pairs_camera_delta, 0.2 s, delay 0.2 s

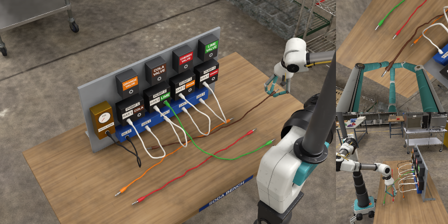R 473 -88 1861, -12 55 83, -72 -62 31, 7, tips 0 -16 199, 5 4 197, -4 4 196. Base. Camera 1492, -1 -69 -73

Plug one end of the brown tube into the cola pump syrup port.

position x=+54 y=-97 z=-61 rotation rx=+6.4 ry=-10.8 rz=-2.7 grip=+10 thumb thumb_x=+0 thumb_y=+28 thumb_z=-11 index index_x=-13 index_y=-23 index_z=-10 middle middle_x=+8 middle_y=-16 middle_z=-5 | base forward=+0 left=+0 turn_left=+0.0
